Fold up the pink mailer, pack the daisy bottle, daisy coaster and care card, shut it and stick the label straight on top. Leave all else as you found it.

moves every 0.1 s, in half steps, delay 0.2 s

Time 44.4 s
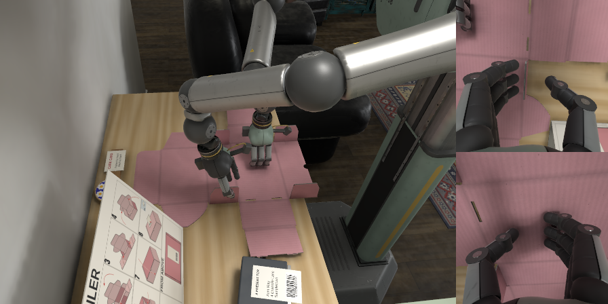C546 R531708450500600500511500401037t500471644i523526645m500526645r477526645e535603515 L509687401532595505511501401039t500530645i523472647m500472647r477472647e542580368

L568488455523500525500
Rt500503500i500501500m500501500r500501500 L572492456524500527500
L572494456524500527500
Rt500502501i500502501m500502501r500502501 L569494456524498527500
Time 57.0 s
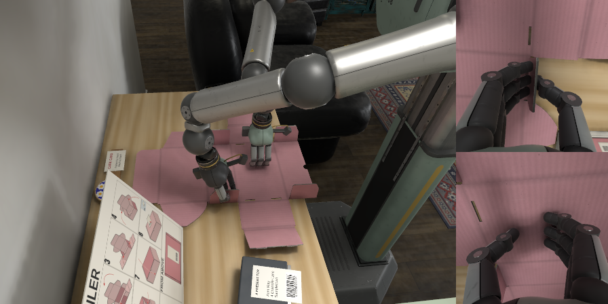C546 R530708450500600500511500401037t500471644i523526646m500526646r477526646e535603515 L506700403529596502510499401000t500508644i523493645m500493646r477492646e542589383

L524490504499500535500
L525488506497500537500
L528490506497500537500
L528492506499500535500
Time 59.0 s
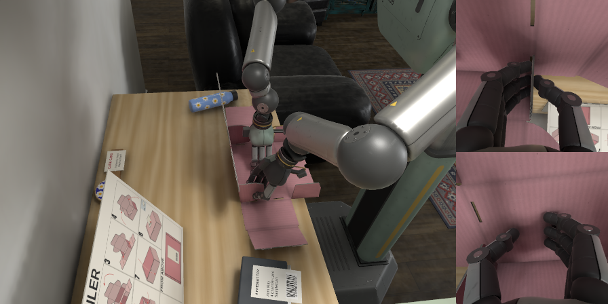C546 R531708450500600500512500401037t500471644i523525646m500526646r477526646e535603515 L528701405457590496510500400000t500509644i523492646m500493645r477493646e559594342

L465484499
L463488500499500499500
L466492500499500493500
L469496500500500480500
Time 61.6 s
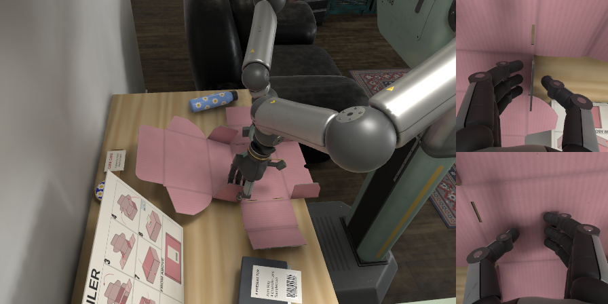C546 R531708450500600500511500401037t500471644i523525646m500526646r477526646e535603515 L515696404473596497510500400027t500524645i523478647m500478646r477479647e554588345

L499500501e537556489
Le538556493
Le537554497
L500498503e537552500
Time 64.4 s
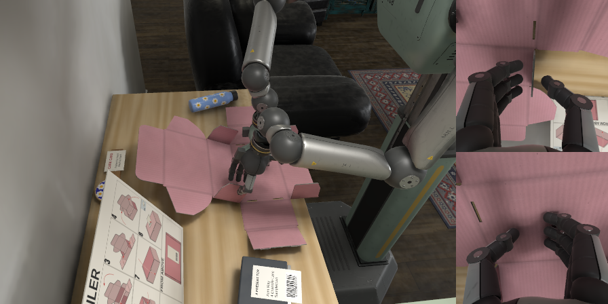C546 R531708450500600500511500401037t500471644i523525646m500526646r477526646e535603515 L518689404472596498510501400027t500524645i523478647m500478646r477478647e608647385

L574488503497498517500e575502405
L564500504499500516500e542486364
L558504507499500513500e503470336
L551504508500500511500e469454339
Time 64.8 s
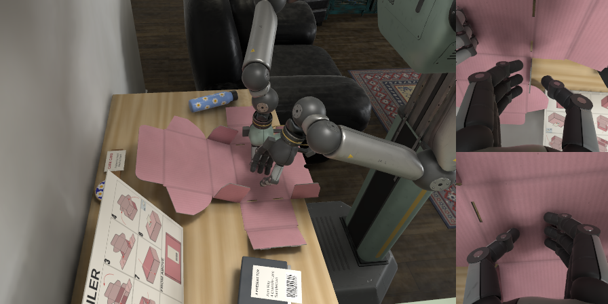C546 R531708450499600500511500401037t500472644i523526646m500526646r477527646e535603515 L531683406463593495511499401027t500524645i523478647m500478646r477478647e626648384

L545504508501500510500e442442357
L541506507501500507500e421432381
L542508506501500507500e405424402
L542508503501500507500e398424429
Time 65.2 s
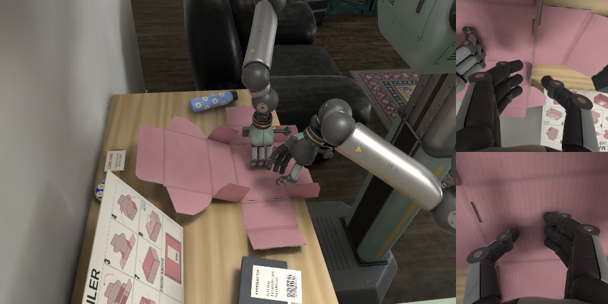C546 R531708450500600500511500401037t500472644i523526646m500526646r477526646e535603515 L544683407453588494511499401027t500524645i523478647m500478646r477478647e620639350

L541512501500500506500e397432459
L538518499499498504500e405446485
L535520499497498506500e422464501
L535520501499500507500e436478516
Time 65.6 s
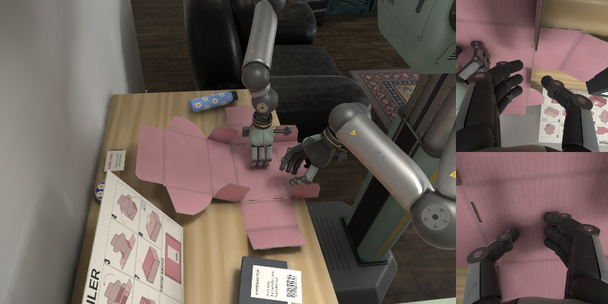C546 R531708450500600500511500401037t500472644i523526646m500526646r477526646e535603515 L553684408448585494512500401027t500524645i523478647m500478646r477478647e598623334

L533534504e428480533
L530552504e410472551
L527560501e402468567
L523558500e418476571
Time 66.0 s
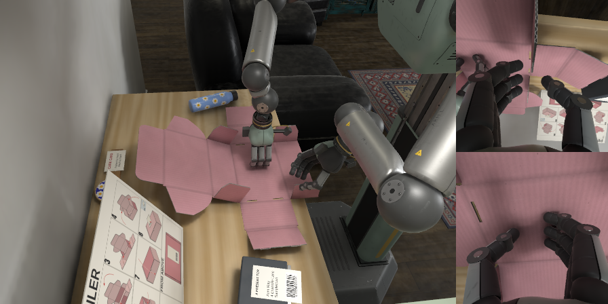C546 R531708450499600500511500401037t500471644i523526646m500526646r477526646e535603515 L561691408444583493512500401027t500524645i523478647m500478646r477478647e581617337

L513538499499500499500e456488547
Le487498516
L504502499
hold
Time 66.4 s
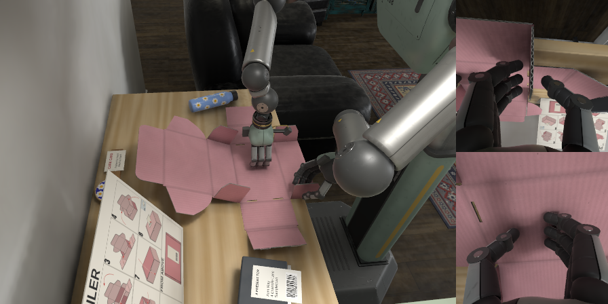C546 R531708450500600500511500401037t500472644i523526646m500526646r477526646e535603515 L564700409444583493512500401027t500524645i523478647m500478646r477478647e564611351

Lt500499500i500501500m500501500r500502500
Lt500495500i500505500m500504500r500506500
Lm500505500
Lt500495500i500505500r500506500
Lt500495500i500505500m500505500r500506500
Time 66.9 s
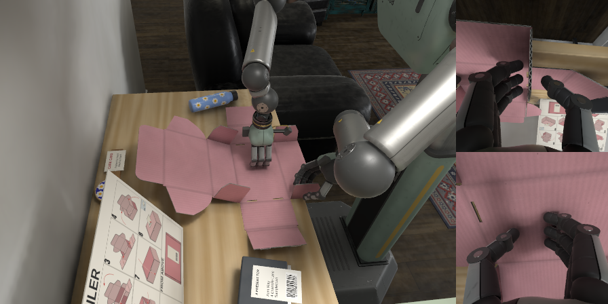C546 R531708450500600500511500401037t500472644i523526646m500526646r477526646e535603515 L565700408445583493512500401026t500523645i523479647m500479646r477480647e564612351

Lt500495500i500505500m500505500r500506500
Lt500495500i500505500m500505500r500506500
Lt500495500i500505500m500505500r500506500
Lt500495500i500505500m500505500r500506500
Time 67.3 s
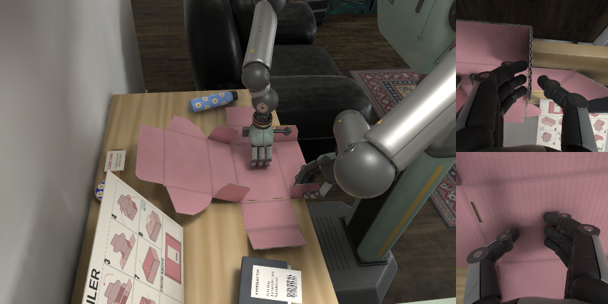C546 R531708450499600500511500401037t500471644i523526646m500526646r477526646e535603515 L565700408445583493512500401016t500518645i523484647m500484646r477486647e564612351

Lt500495500i500505500m500505500r500506500
Lt500495500i500506500m500505500
Lt500499500i500501500m500505500
Lt500497499i500503499m500501500r500503499
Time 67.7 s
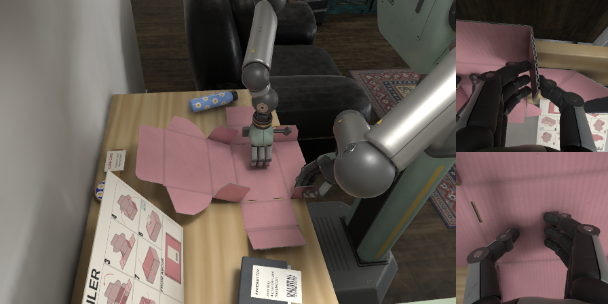C546 R531708450500600500511500401037t500471644i523526646m500526646r477526646e535603515 L565700408445583493512500401004t500512645i523490647m500490647r477494647e564612351

Lt500490495i500506497m500503498r500506497
Lt500483491i500509495m500506496r500509495
Lt500482490i500510495m500508496r500509495
Lt500483491i500511495r500510495
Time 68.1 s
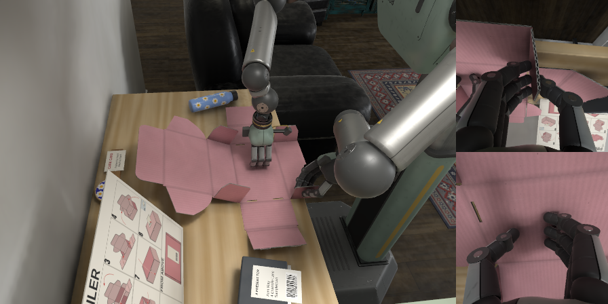C546 R531708450499600500511500401037t500472644i523526646m500526646r477526646e535603515 L565700408445583493512500401001t500511645i523491647m500493647r477495647e564612351

Lr500510496
hold
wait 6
L493498499501500484500
L484494496503500469500
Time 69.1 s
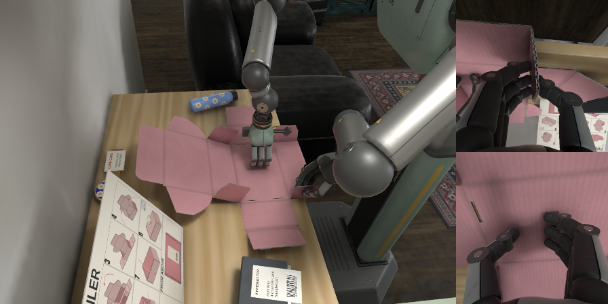C546 R531708450500600500511500401037t500472644i523526646m500526646r477526646e535603515 L564701409445583493512500401000t500510644i523492646m500494646r477496647e564611351

L479492496503498463500e458420486
L476494496503498460500
L476496496504500459500
L473496496504500459500
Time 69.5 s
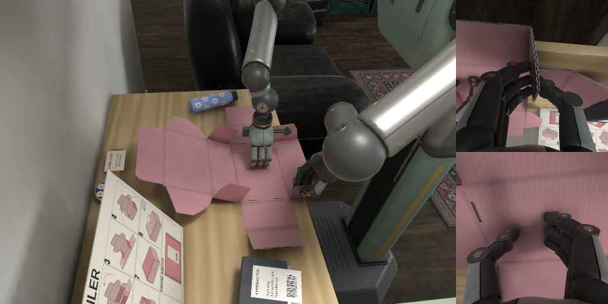C546 R531708450500600500511500401037t500472644i523526646m500526646r477526646e535603515 L562699408460592495512500401000t500510644i523492647m500494646r477496647e556600351

L472498497504500459500
L472500497504500462500
L467504496503500475500
L463508494
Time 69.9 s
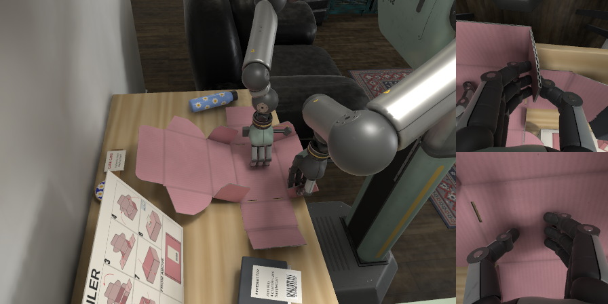C546 R531708450499600500511500401037t500472644i523526646m500526646r477526646e535603515 L559698408489599498512500401000t500510644i523491647m500494646r477497646e555590345

L462512493e493494507
L462516493
L465522493
L467524493
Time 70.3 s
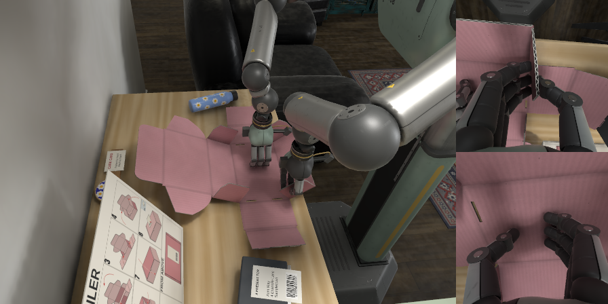C546 R530708450499600500511500401037t500472644i523526646m500526646r477526646e535603515 L553698407500600500512500401000t500509644i523492646m500494646r477495647e554586345

L473526493499500501500t500485493r500512494
L476530493
L482530493
L486528494
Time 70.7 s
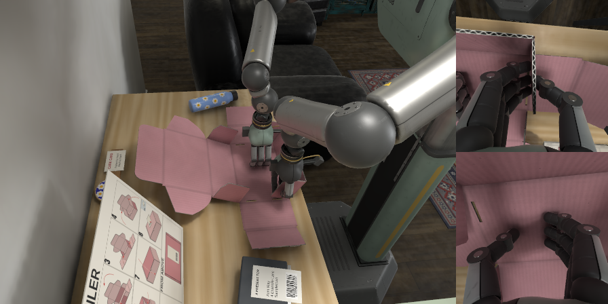C546 R530708450499600500511500401037t500472644i523526646m500526646r477526646e535603515 L548700407500600501512500401000t500509644i523492646m500493646r477495647e553587346

L492524494
L497520494
L501516496
hold
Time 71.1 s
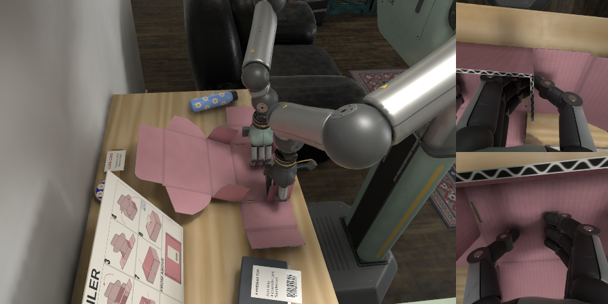C546 R530708450499600500511500401037t500472644i523526646m500526646r477526646e535603515 L544705407501600500513500401000t500509644i523492646m500493646r477495647e553589347

hold
R503504506i500502501 L503512494
R503480508t500499501m500502501r500502501 L503514494t500481490i500513495m500510496r500515492
R494446517t500498500i500503500m500502500r500502500 Lt500480490
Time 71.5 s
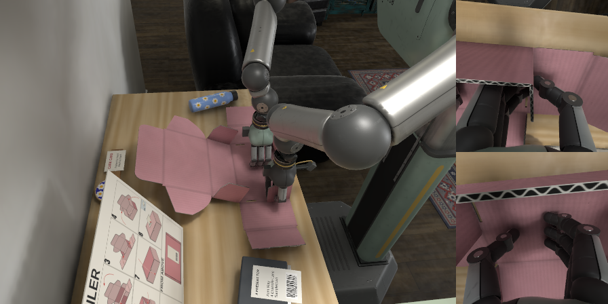C546 R530708450499600500511500401037t500472644i523526646m500526646r477527646e535603515 L544705406500600500513500401000t500509644i523492646m500493646r477495647e553589347

R486416525t500498500m500502500r500502500e480446534 Lt500479489m500511495r500513493
R484406533500498500500t500498500m500502500r500502500e473422535
R482408535497498500500t500498500e484436544
R479424541487492501500
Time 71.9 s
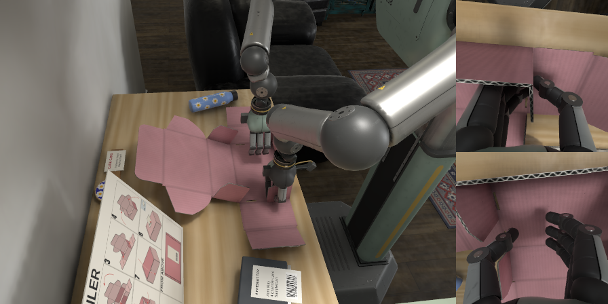C546 R528695454499600500511500401041t500470645i523529646m500529647r477529647e533597520 L544706406500600500513500401000t500508643i523492646m500493646r477496647e553589347

R476442547475486503500
R477466551463480503500
R480486548456478504500
R480494545453478507500
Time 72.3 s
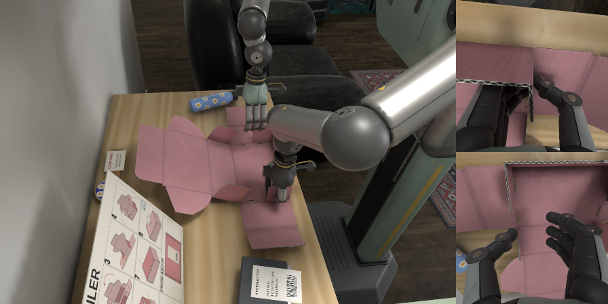C546 R523679463498599486519486403043t500469645i523530646m500529647r477530647e534586538 L544706406500600501513501401000t500508643i523492646m500493646r477495647e553589347

R479496544452476509500
R479498544451476507500 L503514494
R476498544452476506500
R476498544453476507500
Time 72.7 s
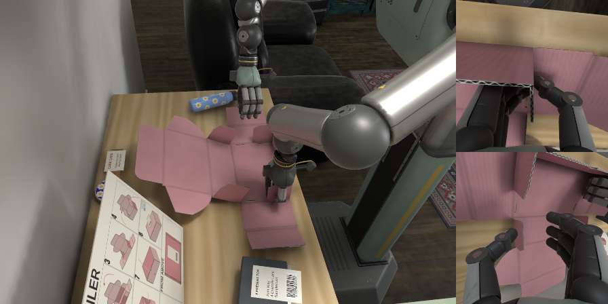C546 R519678473500588452537456418043t500468645i523530646m500530647r477530647e551585564 L544706406500600500512500401000t500508643i523492646m500493645r477495647e553589347

R477498542453476507500
R477498542453476507500
R479498541453478507500
R480498540453478507500
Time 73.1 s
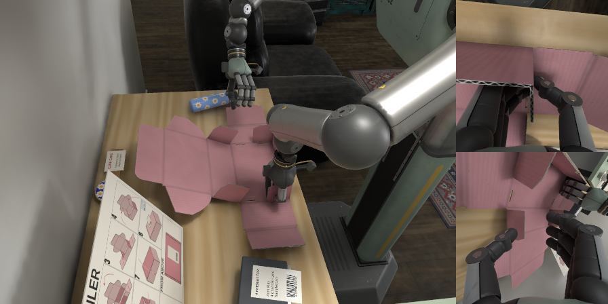C546 R514677482506569428551436443043t500468645i523530646m500530647r477530647e561585573 L544706406500600500512500401000t500508643i523492646m500493645r477495647e553589347

R482498538456478507500
R489496520473486504500
R497498503490496501500
hold
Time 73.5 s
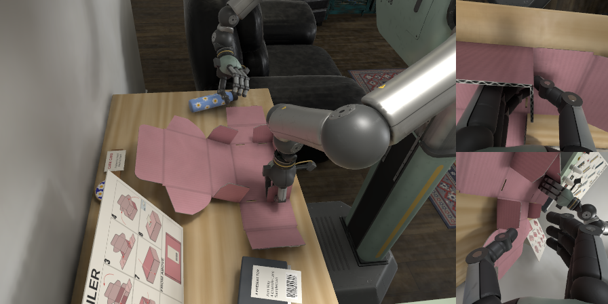C546 R509676492518539410562425479043t500468645i523530646m500530647r477530647e558591568 L544706407500600500512500401000t500508643i523492646m500494645r477495647e553589347

hold
hold
hold
hold
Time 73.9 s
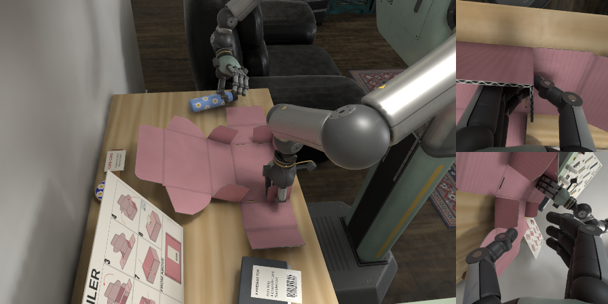C546 R509675492518537409563424482043t500468645i523530646m500530647r477530647e557592567 L544706406500600500512500401000t500508643i523492646m500493645r477495647e553589347

R500498494
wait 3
Rt500496501i500504501m500504501r500504501
Rt500478502i500521502m500522502r500522502
Rt500452496i500545497m500544497r500544497
Rt500442486i500556489m500556489r500556489
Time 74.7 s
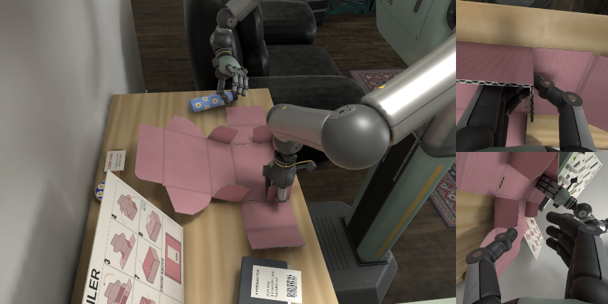C546 R509675491518537409563424481044t500468645i523530647m500530647r477530647e556592567 L544706406500600500512500401000t500508643i523492646m500493645r477495647e553589347

R501500499t500447478i500552481m500547484r500547484
Ri500533483m500530485r500530485
Rt500481487i500518489m500518488r500518488
Ri500507495
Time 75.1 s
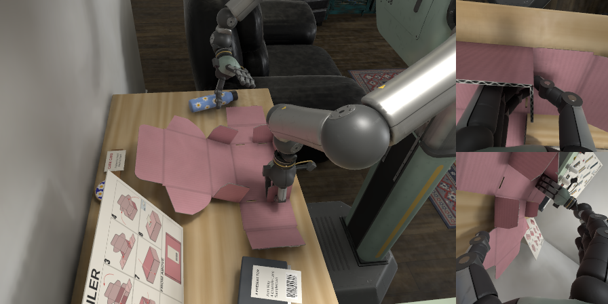C546 R509675491518537409563424481126t500416638i523585640m500584641r477584641e556592567 L544706406500600500512500401000t500508643i523492646m500493645r477495647e553589347

Rm500506496
Rt500496496
Li500494499r500493500
Li500492501r500491502
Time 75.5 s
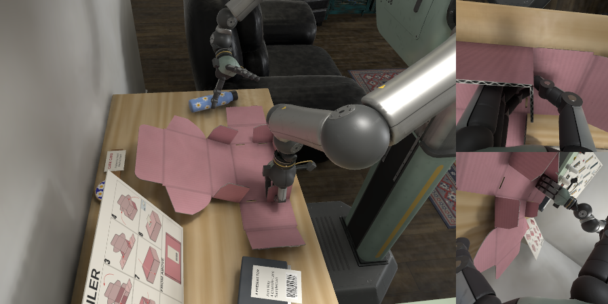C546 R509676491518537409563424481126t500399627i523602629m500601629r477601629e556592567 L544706406500600500512500401000t500508643i523492646m500493645r477495647e553589347

Li500493500r500490502
L504512499500500500500t500483491i500491501m500515494r500488503
L503510500t500485492i500490501m500518493r500489502
Lt500487492i500489501m500519492r500490501
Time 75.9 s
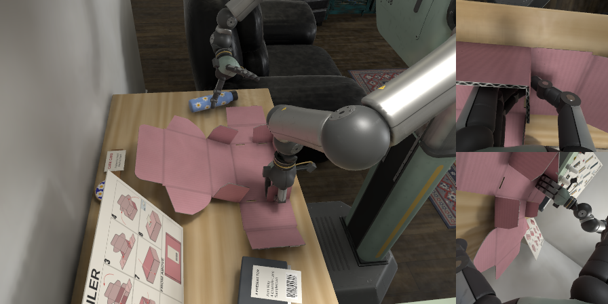C546 R509676491518537409563424481126t500398625i523602629m500603629r477602629e556592567 L544706406500600500512500401000t500505642i523486646m500490646r477489648e554590347

Li500489501m500520492r500490500
Li500489501r500491500
hold
hold
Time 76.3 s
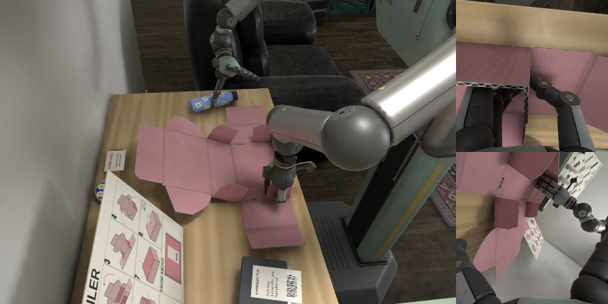C546 R509676491518537409563424481126t500398625i523602629m500603629r477602629e556592567 L543706406500600500512500401000t500503641i523474647m500489646r477475650e554590347

hold
hold
R493520467490498499500 L504514499494500500500
R483540438479496499500 L504516499490500499500
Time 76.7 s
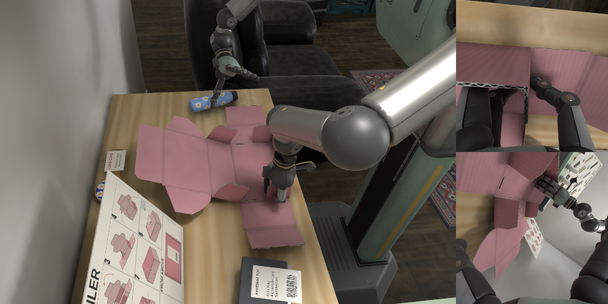C546 R509676491518537409563424481126t500398625i523602629m500603629r477602629e557592567 L543706406500600500512500401000t500503641i523467648m500489646r477469650e554590347

R479548425475496497500 L501520499490500499500
R476548425475496497500 L501524499490500499500
R482544428479498499500 L501524499490500499500
R489534429483498500500 L503526497490500499500i500491499r500489500
